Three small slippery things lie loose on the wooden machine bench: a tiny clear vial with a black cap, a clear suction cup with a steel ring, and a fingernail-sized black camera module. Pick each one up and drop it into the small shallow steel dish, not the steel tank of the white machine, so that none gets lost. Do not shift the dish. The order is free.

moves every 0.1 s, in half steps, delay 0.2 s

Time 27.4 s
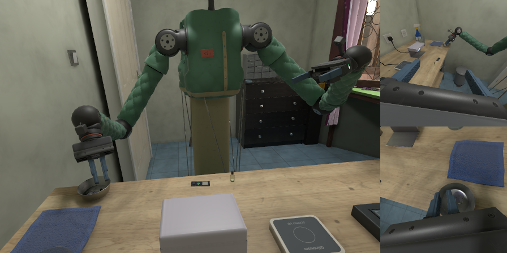C520 R431585381533573440412501453016e396598527 L595529429408525470474518595110e685584543

R618486508500496500500e551520461
R616492509500496500500e553520464
R619494509500496500500e558520464
R619498509500496500500e562520466
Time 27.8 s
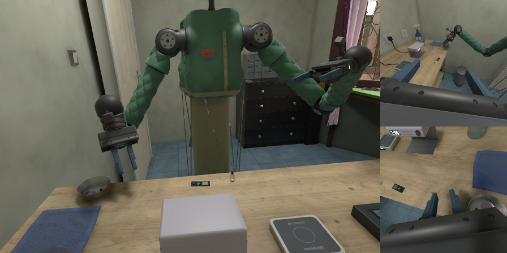C520 R453579382534573441413500451032e403601519 L595529428408525470474517595110e685584543

R616498509499496498500e564520467
R614500508499496498500e564518467
R615500510500496500500e566518466
R615498510500496500500e570514465
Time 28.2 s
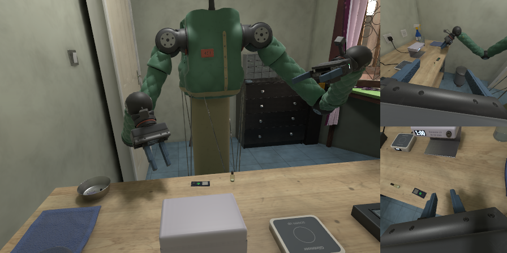C520 R481579383535573442414500448032e419606512 L595529429408525470474517595110e685584543

R616500509500496500500e574514467
R614500508500496500500e574512467
R605504509500496500500e569510473
R598506509e564508477
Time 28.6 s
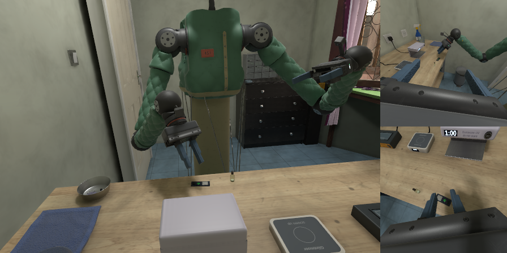C520 R505579385536574443416500446032e433609505 L595529429408525470474517595110e685584543

R577508507500498500500e553506482
R559508506e543506488
R538508506
R519504504
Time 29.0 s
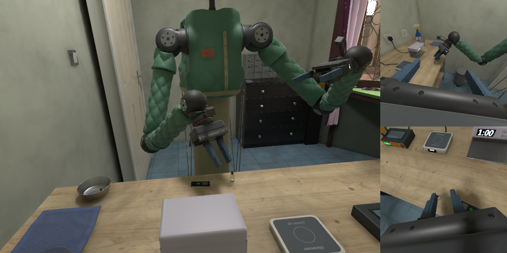C520 R523581386537574444417500445032e442610503 L595529429408525470474517595110e685584543

hold
hold
hold
hold
